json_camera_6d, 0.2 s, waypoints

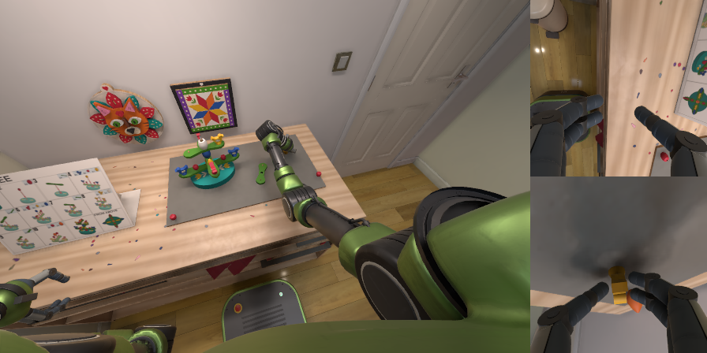R 113 -148 959, 19 7 98, -90 -38 20, 25, tips 0 -21 146, 12 21 147, -12 21 146. L -579 326 501, -6 38 92, -22 -91 36, 39, tips 0 29 146, 12 -27 146, -12 -27 146. Base. Camera 718, 0 -60 -80
{"right": {"position": [0.113, -0.148, 0.959], "rotation": [-0.390, 0.921, 0.008, -0.901, -0.383, 0.202], "gripper": 0.025, "thumb": [0.000, -0.021, 0.146], "index": [0.012, 0.021, 0.147], "middle": [-0.012, 0.021, 0.146]}, "left": {"position": [-0.579, 0.326, 0.501], "rotation": [-0.973, 0.186, -0.138, -0.224, -0.905, 0.360], "gripper": 0.039, "thumb": [0.000, 0.029, 0.146], "index": [0.012, -0.027, 0.146], "middle": [-0.012, -0.027, 0.146]}, "base": [0.000, 0.000, 0.000]}

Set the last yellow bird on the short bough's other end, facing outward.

{"right": {"position": [0.113, -0.147, 0.961], "rotation": [-0.386, 0.922, 0.012, -0.905, -0.381, 0.190], "gripper": 0.016, "thumb": [0.000, -0.016, 0.146], "index": [0.012, 0.017, 0.146], "middle": [-0.012, 0.017, 0.146]}, "left": {"position": [-0.579, 0.326, 0.501], "rotation": [-0.973, 0.186, -0.138, -0.224, -0.906, 0.360], "gripper": 0.039, "thumb": [0.000, 0.029, 0.145], "index": [0.012, -0.027, 0.146], "middle": [-0.012, -0.027, 0.146]}, "base": [0.000, 0.000, 0.001]}
